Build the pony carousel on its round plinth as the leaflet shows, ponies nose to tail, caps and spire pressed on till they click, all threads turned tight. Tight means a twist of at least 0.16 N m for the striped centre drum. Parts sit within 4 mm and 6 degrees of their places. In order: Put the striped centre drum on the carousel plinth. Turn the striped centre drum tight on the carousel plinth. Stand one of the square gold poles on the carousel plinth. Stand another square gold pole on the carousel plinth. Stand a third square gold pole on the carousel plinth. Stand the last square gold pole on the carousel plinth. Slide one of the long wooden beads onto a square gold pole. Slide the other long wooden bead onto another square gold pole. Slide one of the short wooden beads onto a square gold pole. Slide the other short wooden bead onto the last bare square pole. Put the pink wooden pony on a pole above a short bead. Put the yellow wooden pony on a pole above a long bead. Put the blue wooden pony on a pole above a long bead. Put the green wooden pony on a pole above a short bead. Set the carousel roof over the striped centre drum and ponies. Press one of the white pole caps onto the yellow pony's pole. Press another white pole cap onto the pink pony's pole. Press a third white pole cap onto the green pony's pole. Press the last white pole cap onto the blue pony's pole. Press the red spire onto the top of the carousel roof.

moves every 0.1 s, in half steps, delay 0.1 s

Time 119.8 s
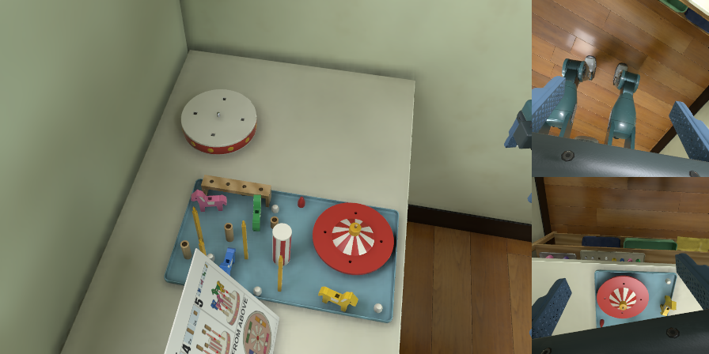C555 R613689387499600500507500400110e665668431 L604703303501600500493500600110e609655229

hold
B500499501
B499497503
B498495506
B498492509
B497489513
B496487516
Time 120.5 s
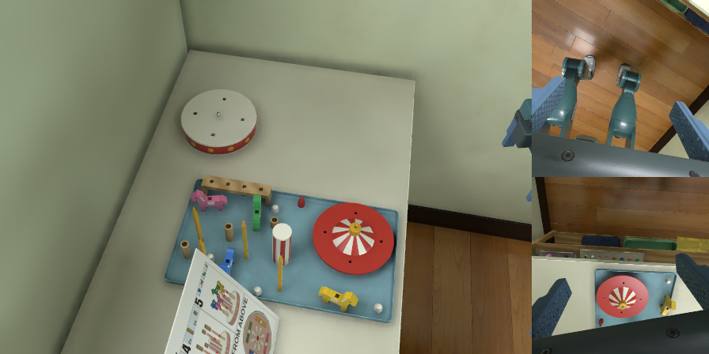C555 R612689388499600500508500400110e663668433 L605703304501600500492500600110e610655230

B496484518
B495482521
B494479524
B494477527
B494475529
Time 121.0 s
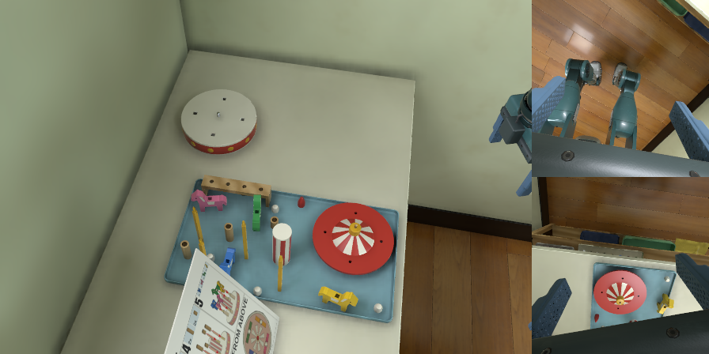C555 R608689391499600500515500401110e655668439 L606703306501600500485500599110e617655233

B493473532
B492471534
B492469536
B492467538
B491465540
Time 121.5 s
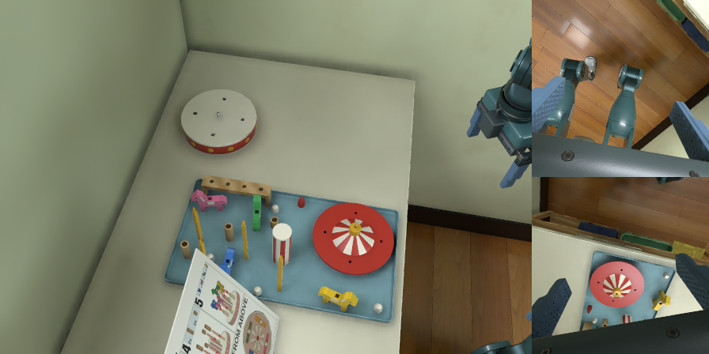C555 R599689395499600500527500404110e641668449 L608703311501600500473500596110e628655239

B491464542
B491463543
B491462544
B490461545
B490461546
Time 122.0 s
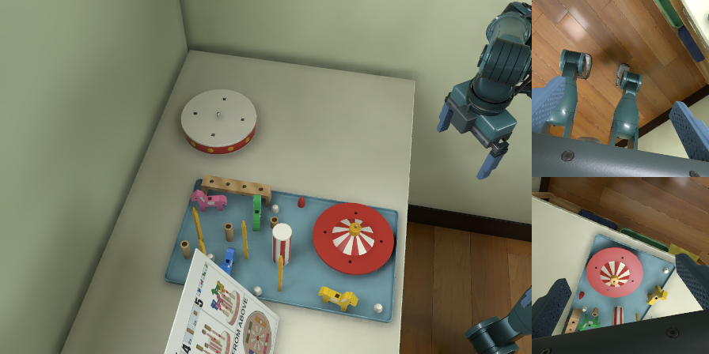C555 R588689399500600500542500409110e620668459 L610703318501600500458500591110e641655250

B490459547
B490459547
B490458548
B490459548
B490460547
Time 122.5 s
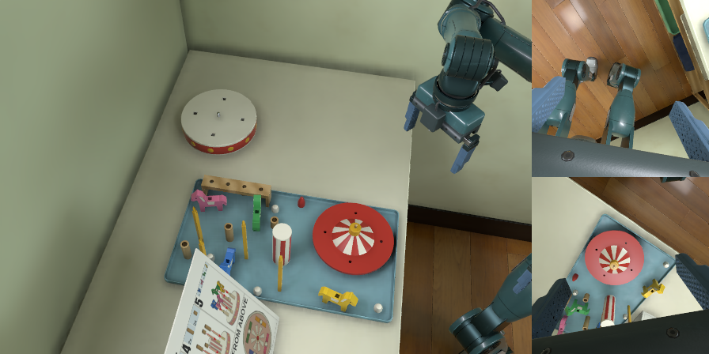C555 R574689402500600500557500418110e596668466 L611703325501600500443500582110e653655264

B490460547
B490459547
B490460546
B490461545
B491463544
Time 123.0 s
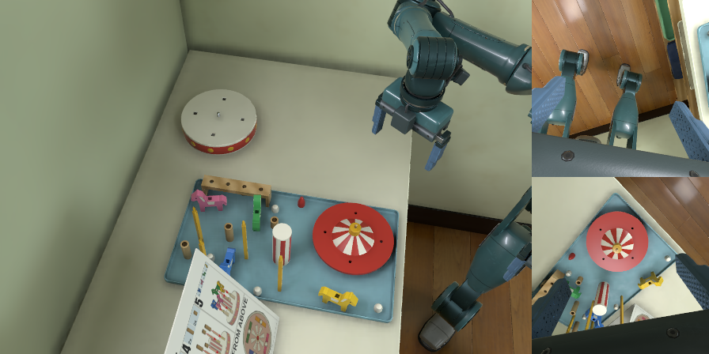C555 R561689402500600499571500429110e571668468 L610703333501600500429500571110e662655279

B491463543
B491465541
B491466538
B492469536
B493470535
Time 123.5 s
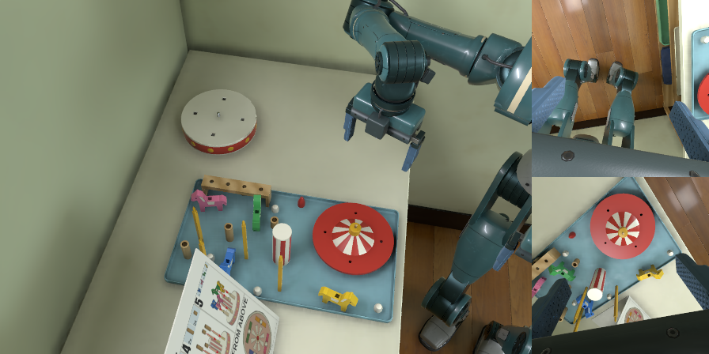C555 R549689400500600499581500441110e549668467 L608703339501600501419500559110e668655295

B493472533
B493474531
B493476528
B494479525
B495481522
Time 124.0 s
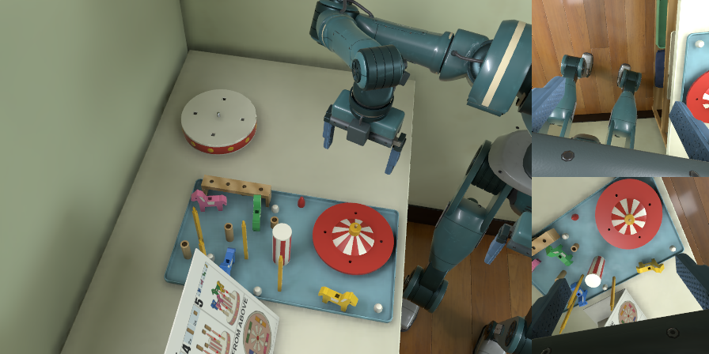C555 R541689397500600499587500451110e532668464 L607703344500600501413500549110e671655307

B496483519
B496486516
B497489513
B497491511
B498493508
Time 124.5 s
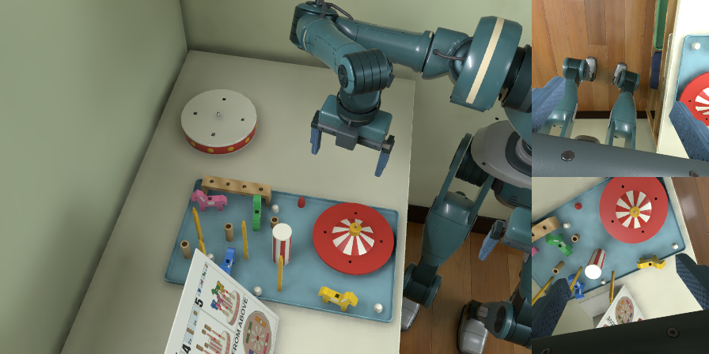C555 R536689395500600499590500457110e523668461 L605703346500600501410500543110e672655314

hold
hold
hold
hold
hold
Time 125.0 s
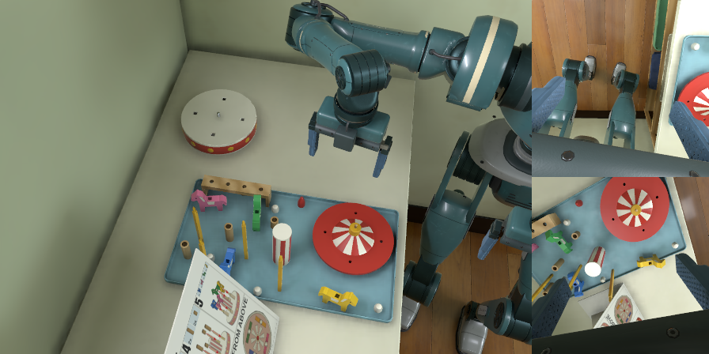C555 R535689394500600499591500459110e521668460 L605703346500600501409500541110e672655315

hold
R498500499500502500500
R496504496500510500500
R490508493499524497500
R486512488499538497500
R480516486499550497500
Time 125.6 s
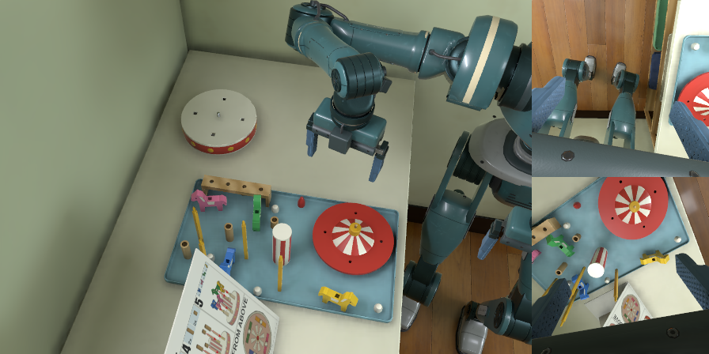C555 R533690393501600499585499448110e521668460 L605703347500600501409500541110e672655315

R473520482499560497500e499500497
R467524481502570496500e500498500
R462530481502578496500e497502496
R460534482501582498500e500498500 Le502500501
R456536485502584501500e500498500 Le502500501
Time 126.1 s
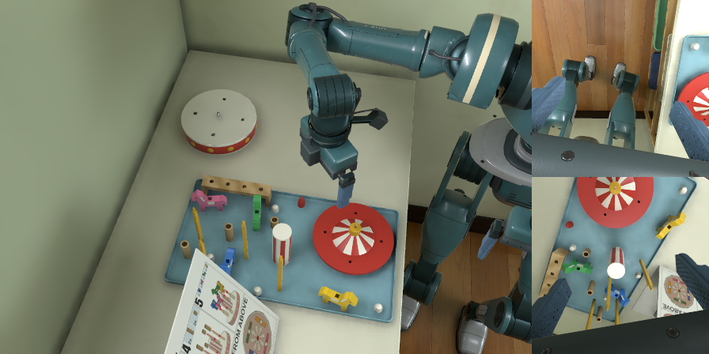C555 R525697388504600498538497408110e520669459 L605703347500600501409500541110e672654315

R453536488502586501500e498500499
R454536493502582501500
R455536496504578502500
R458534499504570504500
R464530500503560504500
